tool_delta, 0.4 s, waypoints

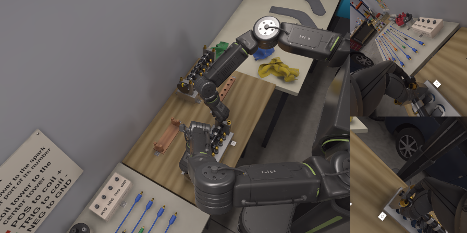R 95 948 612, -18 98 10, 86 20 -46, 14, tips 12 21 105, 13 58 105, 5 37 62, -8 34 55, -18 33 50. L -40 948 393, 13 98 17, 59 -21 78, 13, tips 13 -21 105, 12 -57 105, 6 -37 62, -8 -34 55, -18 -33 50. Base. Camera 1108, -8 83 55, 99 10 0

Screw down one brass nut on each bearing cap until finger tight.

R500501502500501505490t500509500i500494500m500500500r500500499l500500500 L499499502500499506488t500491500i501508500m499500501r500500499l500500500 B500500500
